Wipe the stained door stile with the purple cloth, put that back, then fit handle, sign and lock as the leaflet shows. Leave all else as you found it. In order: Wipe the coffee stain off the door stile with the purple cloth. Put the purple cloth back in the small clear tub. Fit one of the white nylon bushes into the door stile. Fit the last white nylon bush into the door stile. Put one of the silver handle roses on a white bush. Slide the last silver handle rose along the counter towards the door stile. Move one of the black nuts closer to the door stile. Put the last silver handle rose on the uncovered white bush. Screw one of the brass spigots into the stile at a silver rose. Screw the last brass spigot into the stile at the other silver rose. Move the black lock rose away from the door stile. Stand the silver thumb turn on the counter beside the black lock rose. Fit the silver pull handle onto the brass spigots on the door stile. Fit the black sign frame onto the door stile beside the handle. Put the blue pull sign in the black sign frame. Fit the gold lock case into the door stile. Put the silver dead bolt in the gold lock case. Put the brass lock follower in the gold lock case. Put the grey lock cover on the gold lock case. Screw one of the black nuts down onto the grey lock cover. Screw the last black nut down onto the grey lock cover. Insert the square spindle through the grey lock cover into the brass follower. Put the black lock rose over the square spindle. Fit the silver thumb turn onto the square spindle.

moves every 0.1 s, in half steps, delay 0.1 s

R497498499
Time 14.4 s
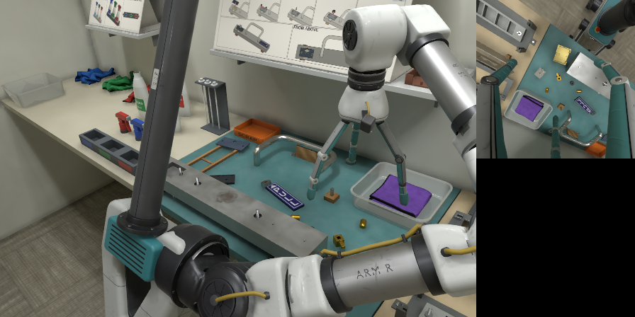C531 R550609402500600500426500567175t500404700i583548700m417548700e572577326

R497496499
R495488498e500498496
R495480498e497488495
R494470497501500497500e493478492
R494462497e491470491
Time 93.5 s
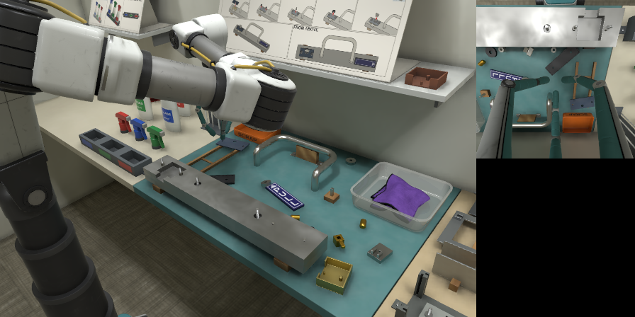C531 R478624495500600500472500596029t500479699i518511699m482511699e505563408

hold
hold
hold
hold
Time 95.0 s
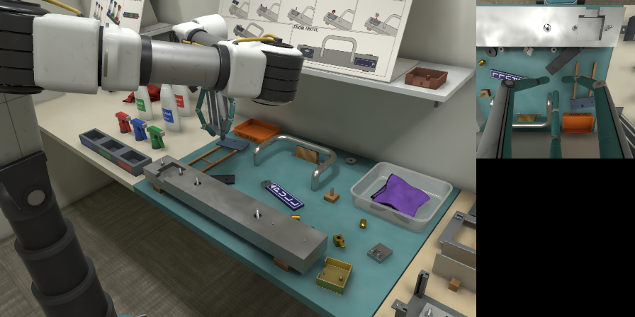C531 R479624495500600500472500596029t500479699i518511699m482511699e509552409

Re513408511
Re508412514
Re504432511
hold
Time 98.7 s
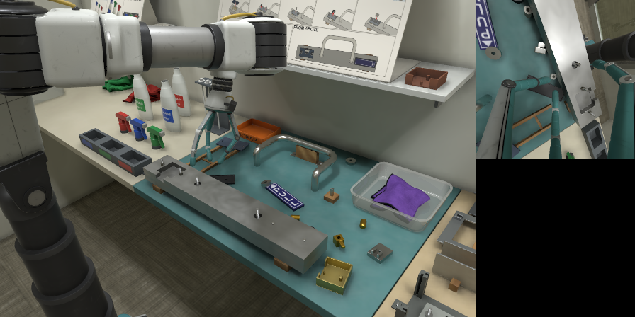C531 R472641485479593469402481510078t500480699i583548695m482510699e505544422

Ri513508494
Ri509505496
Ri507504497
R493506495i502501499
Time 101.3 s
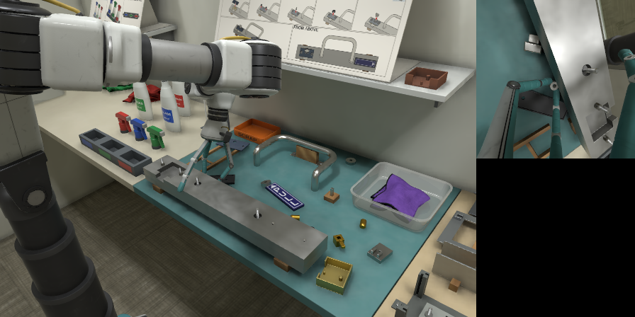C531 R467661480479593469402481510095t500486700i614567680m488510701e502554422

Rt500510497i501500500m506490497
Ri501500500m505489497
Rt500509497
hold
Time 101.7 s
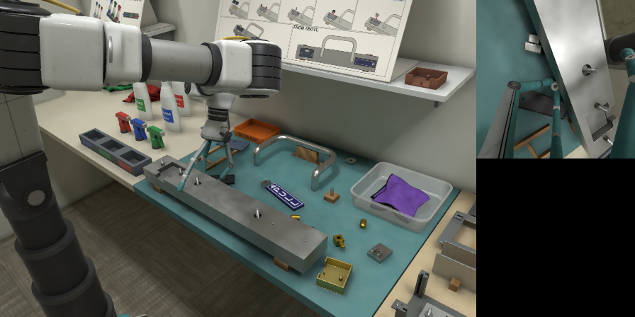C531 R467661480479593469402481510096t500488700i616567679m487510701e502554422

hold
R500496504
R502496508
hold
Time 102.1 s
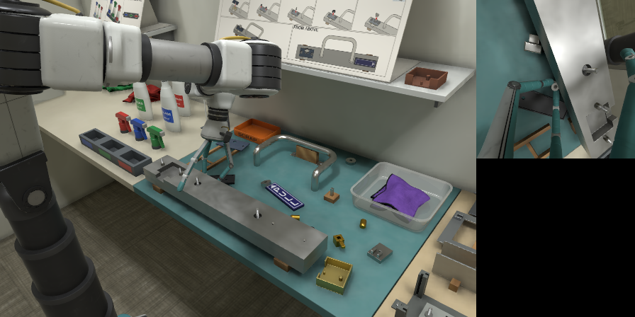C531 R467661480479593469402481510096t500489699i616567679m485509701e502554422

R500496504
R503490501
R505484502
R508478502
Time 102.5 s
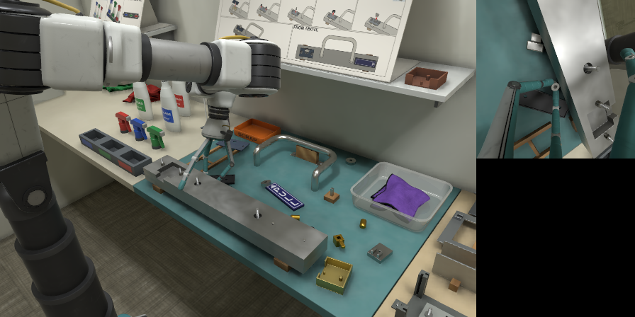C531 R468660481479593469402481510096t500489699i616567679m485509701e502554422

R508478502
R505484502
hold
hold
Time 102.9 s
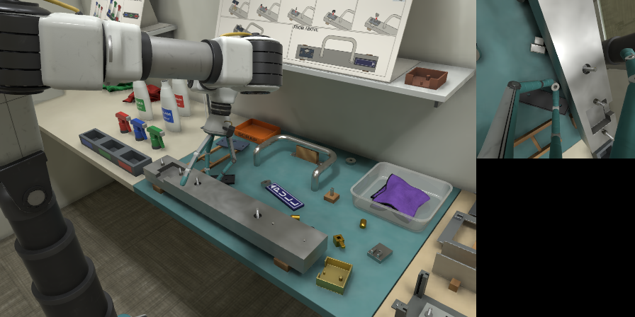C531 R469657481479593469402481510096t500489699i616567679m485509701e503552422

hold
R498478501
R496454500500502500500
R495418496502510499500e523456480
R492396489501520497500e532442467
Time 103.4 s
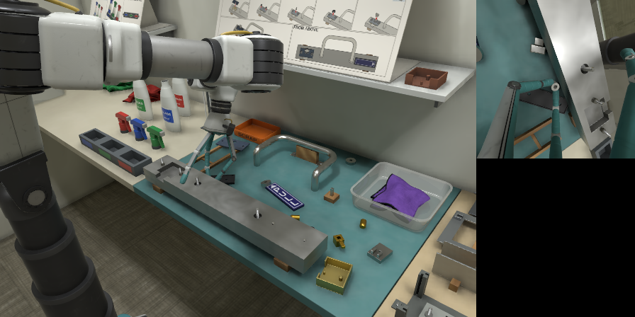C531 R469655481479593469402481510096t500489699i616567679m485509701e503551421

R488404477503538496500e538448448
R481426469503556494500e540458428
R477452462504568495500
R476464461504574498500
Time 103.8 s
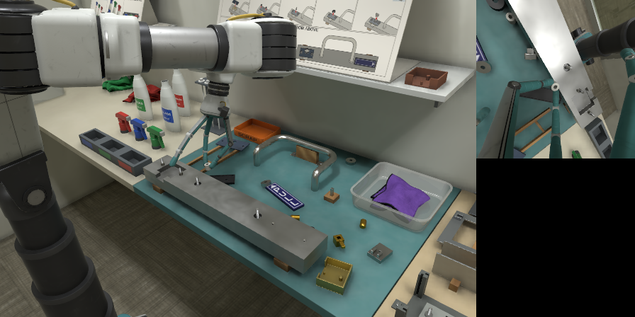C531 R468640479476594475405483527096t500489699i616567679m485509701e509542414

R475472459503576501500
R476474461501576502500
R475474459498576505500
R476476461498574508500e517492406
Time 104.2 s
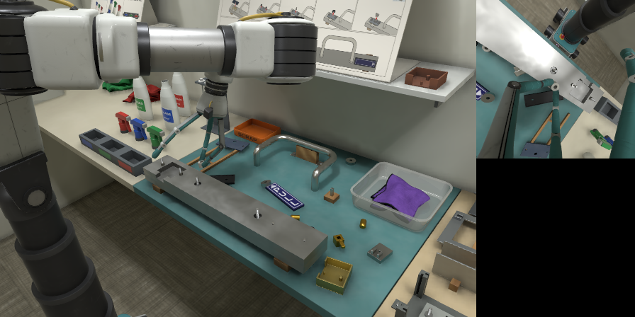C531 R464635473470595489424483563096t500489699i616567679m485509701e515540399

R479492466498562508500
R481510474498548508500
R487520484498530505500
R492522493
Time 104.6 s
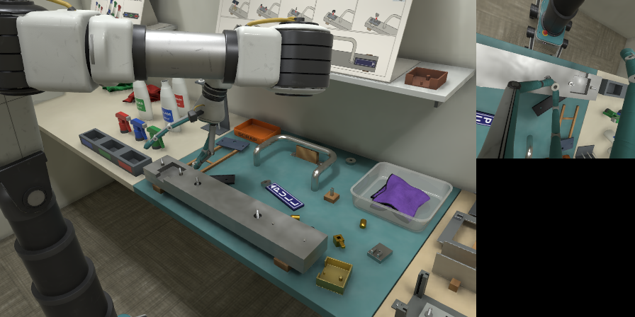C531 R460633468464593500453482587096t500489699i616567679m485509701e517540386

R496514497
hold
hold
R497500499
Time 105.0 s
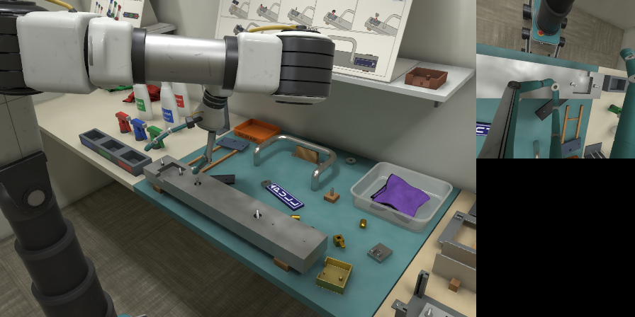C531 R460636468463593502460482590096t500489699i616567679m485509701e517542384

hold
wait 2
R497498499504500500500
R496498497508500498500
R497498495511500499500
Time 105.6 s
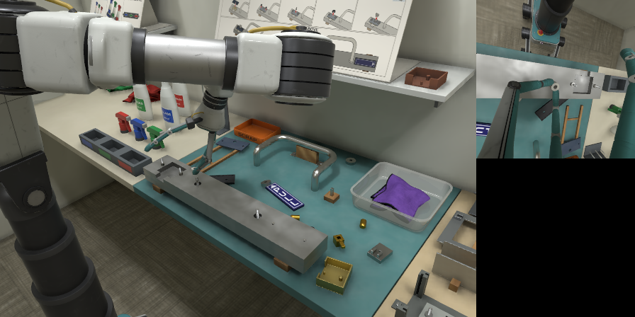C531 R460636468463593504460480589096t500489699i616567679m485509701e517542383

R499498494511500499500
R497498495511500499500
R500498496512500498500
R498498496512500498500
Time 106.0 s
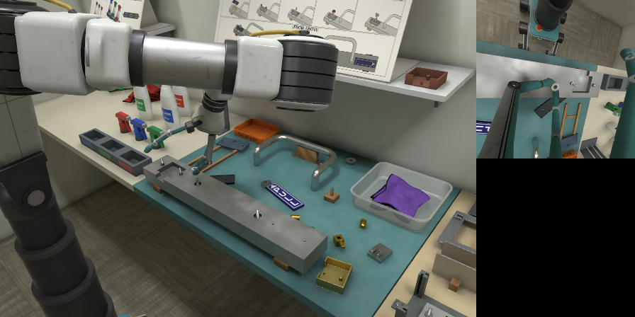C531 R460636467463593509459476588096t500489699i616567679m485509701e517543379

R498498496512500498500
R497498495511500499500
R497500495511500499500
R498500496
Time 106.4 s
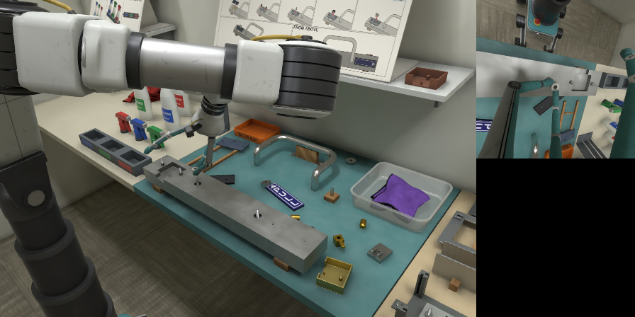C531 R460636467464592515459470586096t500489699i616567679m485509701e517543375

R499502498
R498510501
R498518501
R496524500
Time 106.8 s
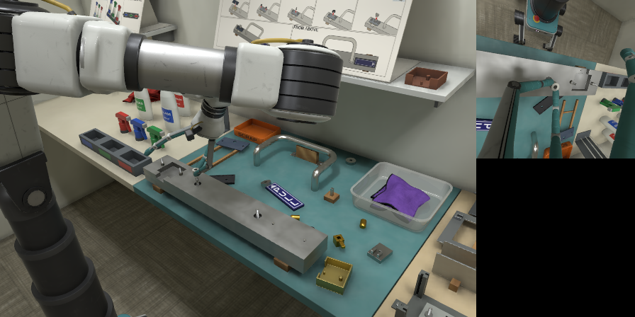C531 R460638467464592517459468585096t500489699i616567679m485509701e517544373

R497528499
R496528500
R497528499
R497528499
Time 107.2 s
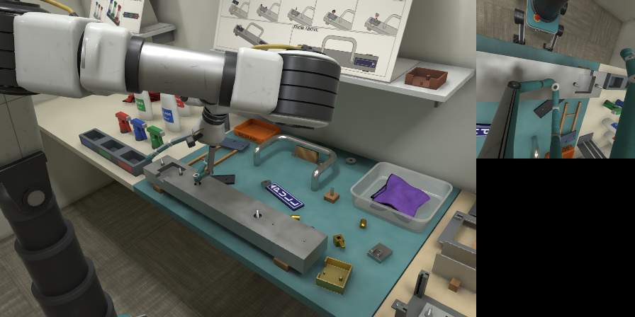C531 R460642467464592517459468585096t500489699i616567679m485509701e516546373

R497526499
R497518499
hold
Rt500500501i502501499
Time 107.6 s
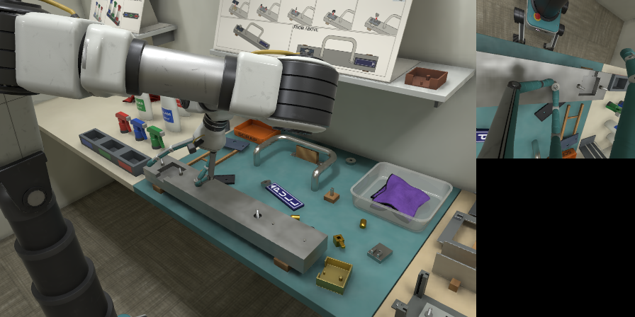C531 R460646467464592517459468585095t500489699i616567679m485509701e516548374

Ri502501498
Ri503502498
hold
Rt500501500
R497504499
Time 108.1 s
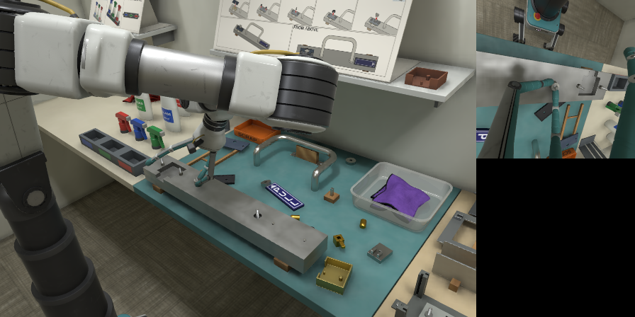C531 R460646467464592517459468585099t500489700i620569677m485509701e516548374

Rt500496500m496502500
Rt500497499m495503500
Rt500497499m495503500
Rt500496500m495502501
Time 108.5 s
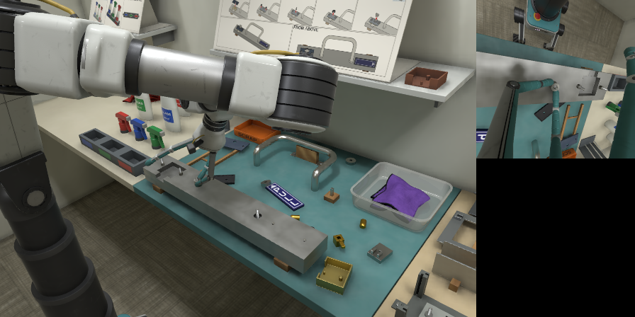C531 R460646467464592517459468585101t500488698i620569677m483511701e516548374

Rt500493501m495500502
Rt500491503m497498502
Rt500490503m498497502
Rt500490503m499497502
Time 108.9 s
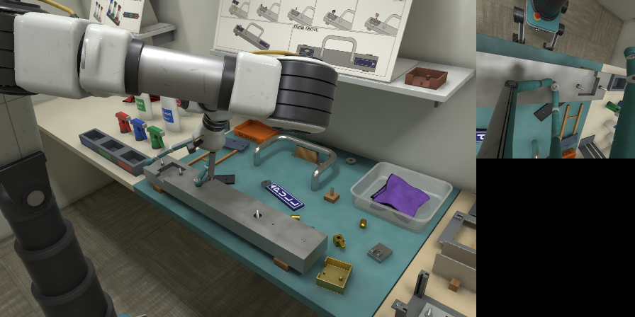C531 R460646467464592518459468585102t500486698i620569677m483509702e516548374

Rt500490503m499498501
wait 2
R500494496t500490502m500503499
R500482496t500485502m500504498
R500470496t500481502
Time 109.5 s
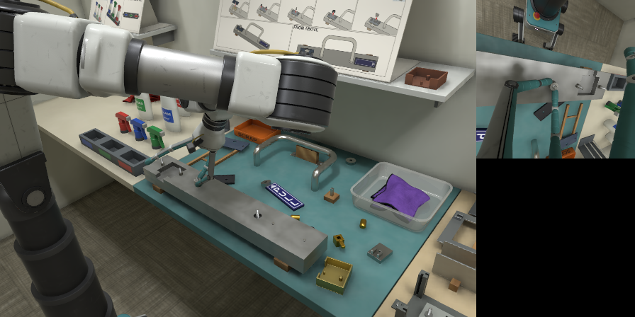C531 R460645467464592518459468585103t500485699i620569677m483509702e516548374

R496466497t500485502m499500500
R497472499t500501500
Rt500511499m499499500
Rt500513499
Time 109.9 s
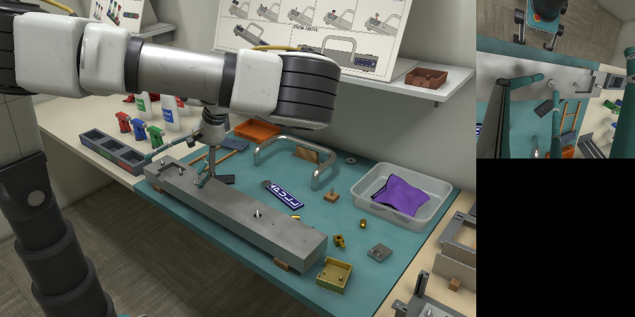C531 R460641467465592517459468585116t500466701i620569677m482511701e516546373

Rt500508499m499500499
hold
hold
Rt500505500i488493510m501499500
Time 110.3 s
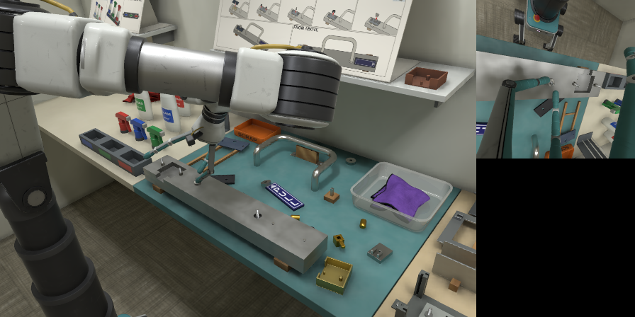C531 R460640467464592517459468585108t500480700i620569677m481511700e516546373

Ri480489515
Ri480488515
Ri479488513
Ri479488511
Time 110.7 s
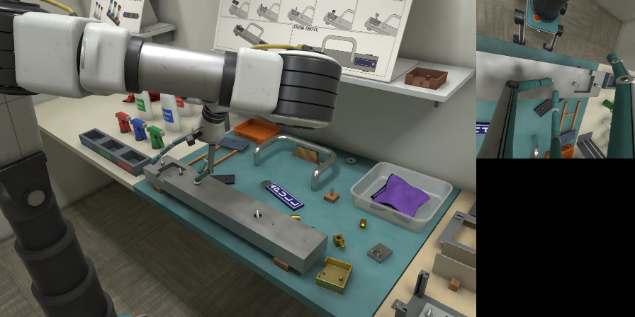C531 R460640467464592517459468585085t500484700i596556695m482510700e516546373

Ri478487510
Ri478487508
Ri478487507
Ri477487505
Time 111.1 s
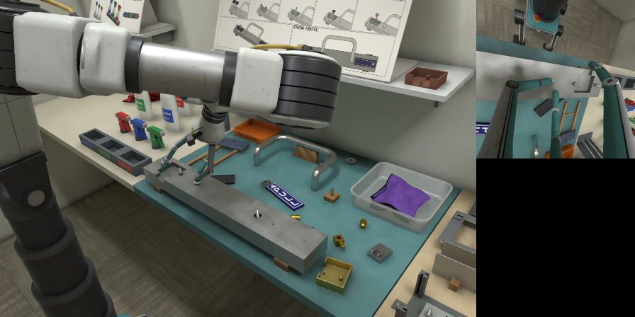C531 R460640467464592517459468585065t500484700i571541706m482510700e516546373

Ri479488503
Ri485491501
Ri489494500
Ri491495499
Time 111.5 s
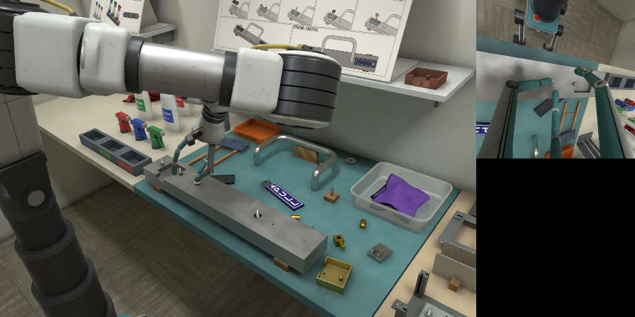C531 R460640467464592517459468585045t500484700i544526710m482510700e516546373

Ri493496499
R496490502t500498499i534519492m504498498e504486498
R496472502500496496500t500494500i537521491m499501500e504480503
R496468502498486483500i524514491m498501500
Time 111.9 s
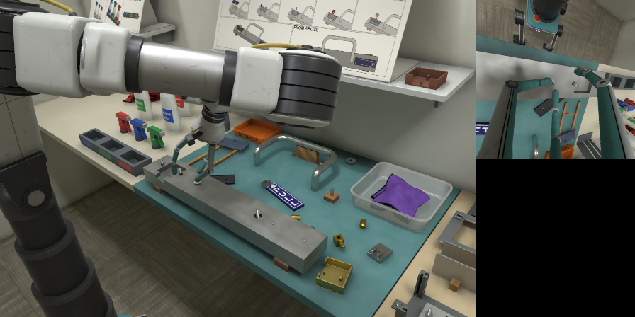C531 R460640467464592517459468585055t500483699i559534706m484509699e516546373

R496480502493472467500i501501496
R495498503491460455500i493496499
R496512505486454449500i490494500
R492524507485456451500i490494500
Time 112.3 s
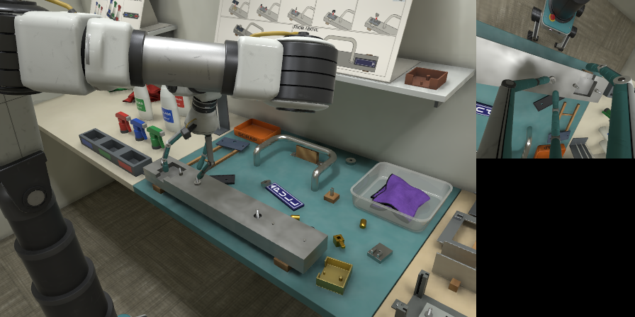C531 R461638467479597510441480578067t500479700i566538700m481511700e517543380

R491538509488464461500i490494500
R489544508491476475500i490494500
R490538507495488487500i490494500
R491524505i490494500
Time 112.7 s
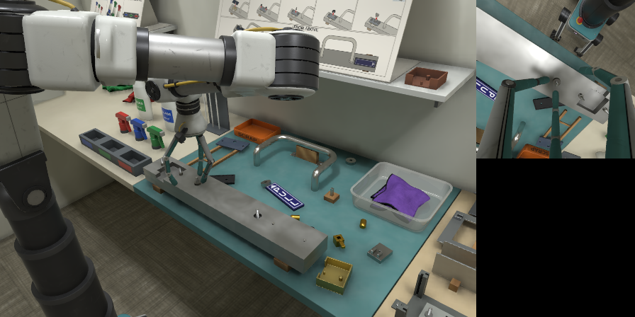C531 R461645467499600500424499566055t500479700i551529700m481511700e514546397

Ri490494500
Ri490494500
R497500499i489494500
Ri489494500
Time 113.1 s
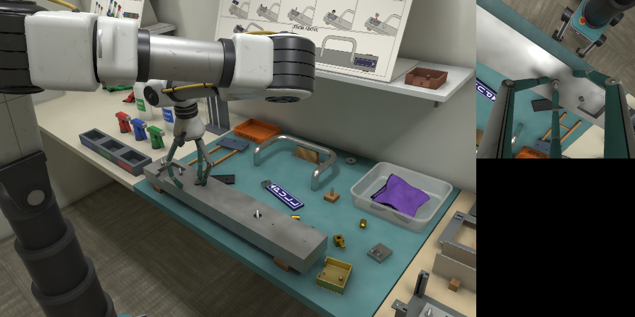C531 R461646468500600500424500565045t500479700i538522700m481511700e513547398

Ri489494500
Ri489494500
Ri489494500
Rt500502499i498499499m503499499
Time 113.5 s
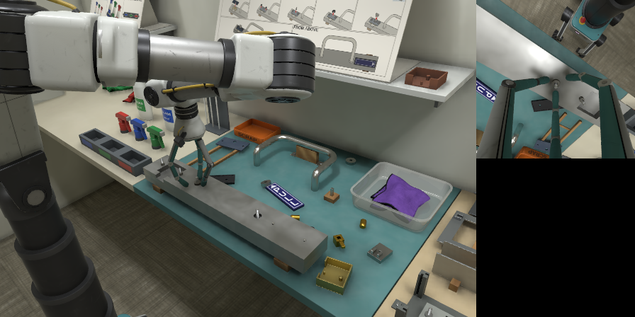C531 R461646468500600500424500565034t500479700i524514700m481511700e513547398

Rt500507498i494497498m509495497
Rt500503500i497498500m502499500
Rt500503501i497498501m502499501
Rt500502501i498499501m501499502
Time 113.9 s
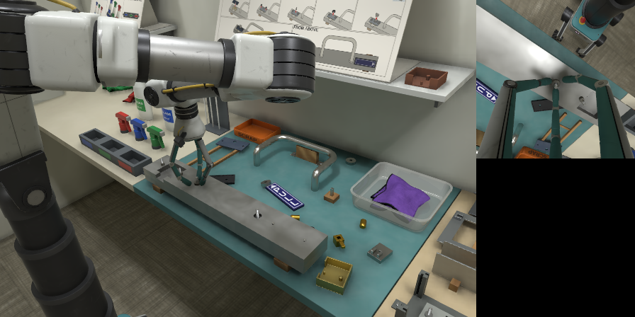C531 R461646468500600500424500565024t500483699i520511699m486508698e513547398

Rt500504500i496498500
Rt500505500i496498500m504498500
Rt500505500i496498500m505497500
Rt500499500i496498500m501499500
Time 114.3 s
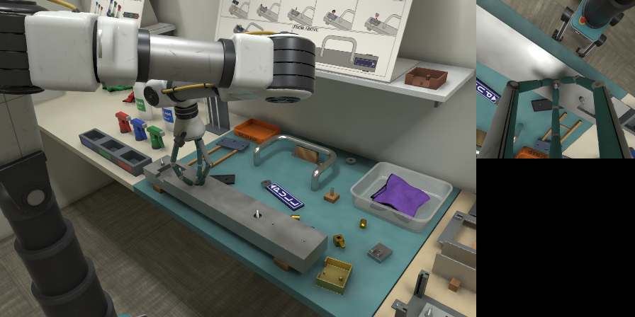C531 R461646468500600500424500565016t500487700i515509699m488507700e513547398

Ri496497500
Ri496497500
Rt500502500i499499500m503499499
Rt500506498i495497498m508496497
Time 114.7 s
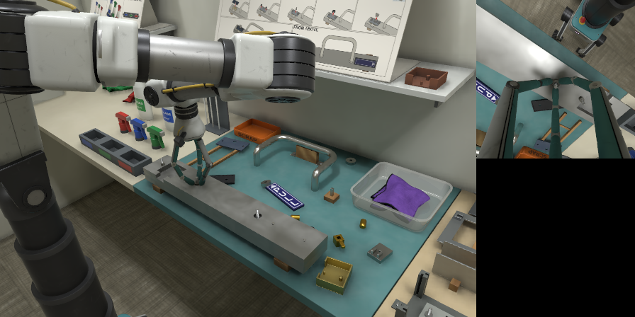C531 R461646468500600500424500565016t500485700i513507700m488507700e513547398

Rt500509497i491495496m512493495
Ri490495496
Rt500506498i492495497m510495497
hold
hold
Ri492496497
hold
hold
Rm510496496
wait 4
R497500499
R497502499
hold
hold
Rt500503500i496498499m505498499
Rt500500501i499500500m501500500
Rt500499500i501500500m499500500
Rt500499499i501501500m499501500
Rt500498499i502501500m498501500
Rt500497500i502501500
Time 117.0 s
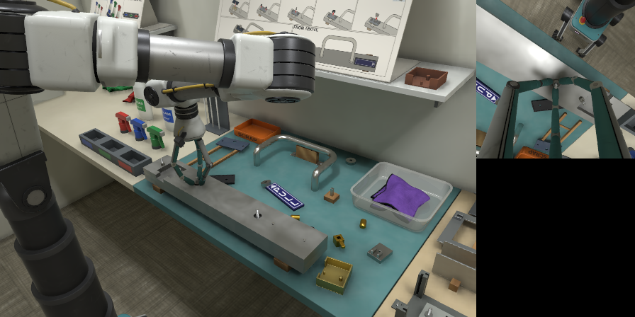C531 R461647468500600500424500565016t500486699i513508699m488506699e513547398

Rt500494500i505503500m493505500
Rm492506500
Rt500496500m491506500
Ri503502501
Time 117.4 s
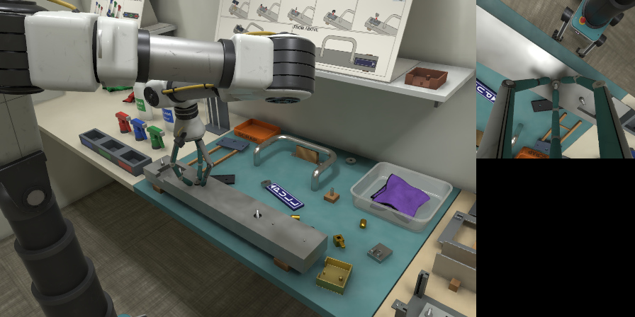C531 R461647468500600500424500565028t500480699i517510699m482511699e513547398

Rm496502501
Ri500500501m499500500
Rt500505499i493496498m507496498
Rt500511497i486492495m514492496
Rt500514496i483490494m518490495
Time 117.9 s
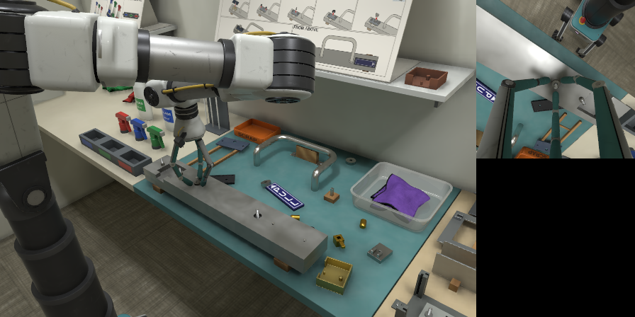C531 R461647468500600500424500565017t500484698i511507697m485509697e513547398

Rt500494502i508504503m496502503
Rt500490503i511506504m492505504
Rt500489503i513508504m489506504
Rt500497501i505503501m496502501
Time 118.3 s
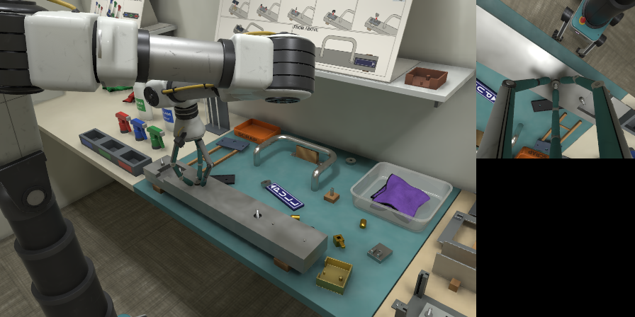C531 R461647468500600500424500565027t500479699i517509699m483510699e513547398

Rm497501501
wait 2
R497482499t500503499i497498499m503498499e504486498
R497462499t500508498i491495497m509495497e507472496
R504426498500498500500t500512496i486492495m514492495
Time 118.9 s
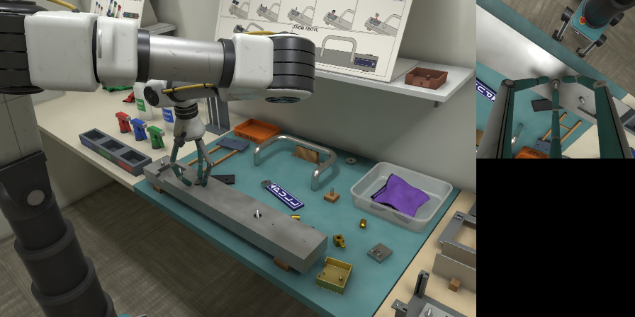C531 R461646468500600500424500565028t500479699i518510699m483510699e514545398

R515406494496494502500t500499501i501501501m498501501
R550416484491484509500t500494502
R586444474485474515500
R615474465482466521500
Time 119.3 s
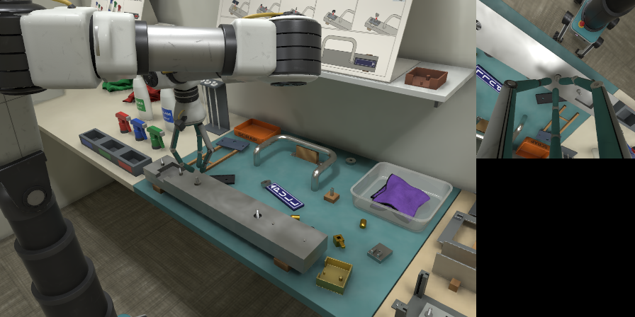C531 R465633466498600498421500561025t500481699i516509699m484509699e516536393

R627488461479464525500m499501500
R628496460480462527500
R628498460483462527500e504486473
R627502461484462529500
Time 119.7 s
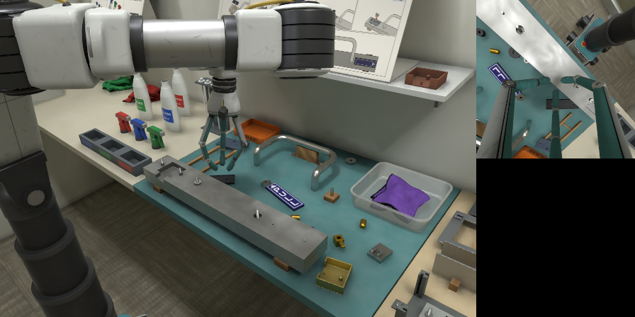C531 R485631459485598485411493544027t500480699i517510699m483510699e518533385

R620512462486464528500
R588544470489474522500
R554576482493484513500
R522582490497492504500
